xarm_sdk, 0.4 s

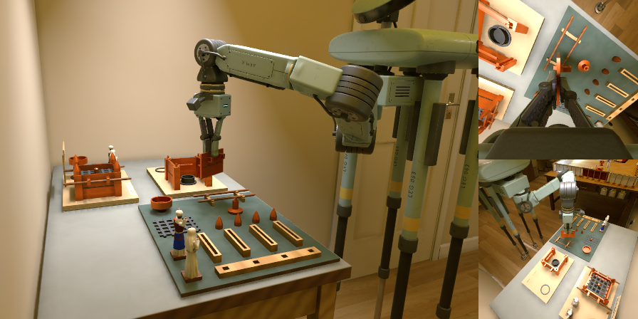R 657 -57 159, -1 1 -100, -49 87 1, 4. Base. Camera 1008 834 383, -42 -87 -25, -90 43 3
arm.set_servo_cartesian([657.3, -57.4, 158.6, 179.3, -0.1, -150.8])
arm.set_gripper_position(28)
base.move(0.0, 0.0, 0.0)

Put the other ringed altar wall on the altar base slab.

arm.set_servo_cartesian([666.5, -164.0, 166.0, 179.9, -0.2, -176.4])
arm.set_gripper_position(0)
